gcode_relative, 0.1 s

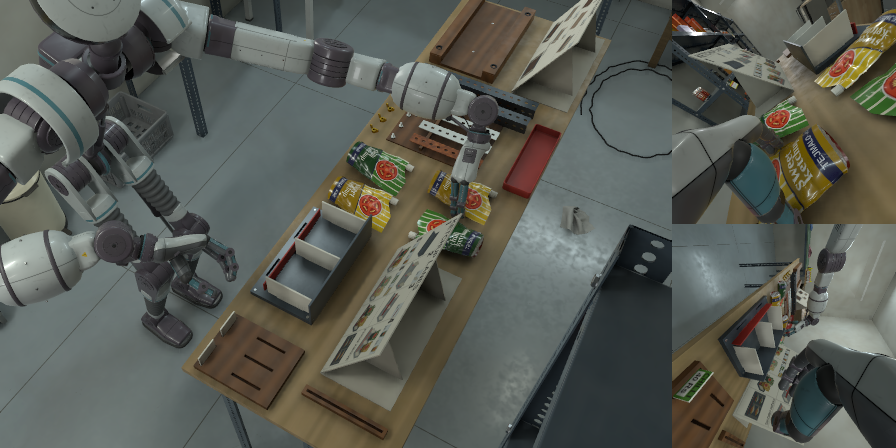R 577 -265 197, 84 -14 -52, 17 98 1, 34, tips 21 31 153, 30 85 154, 5 85 154. L 925 408 8, 14 1 -99, -13 99 -1, 119, tips 21 12 152, 30 -129 154, 6 -130 155. Base. Camera 1216 -812 1499, -30 51 -81, 87 50 -1

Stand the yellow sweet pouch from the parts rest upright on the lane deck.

T2 G91 G1 X0.0 Y0.0 Z0.0 A0.0 B0.0 C0.0 S101.5
T2 M100 (thumb) 0.1 -3.5 0.4
T2 M100 (index) 0.0 3.1 0.4
T2 M100 (middle) 0.0 3.6 0.0
